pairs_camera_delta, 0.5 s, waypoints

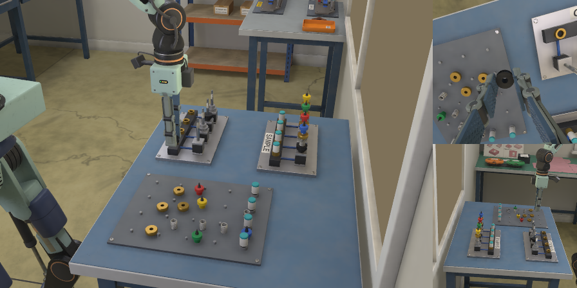R -102 -24 1123, 0 86 51, 19 -50 84, 26. Base. Camera 673, 0 -86 -51

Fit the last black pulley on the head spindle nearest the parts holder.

position x=+53 y=-75 z=+90 rotation rx=+0.2 ry=+0.0 rz=-0.2 grip=-7 | base forward=+0 left=+0 turn_left=+0.0
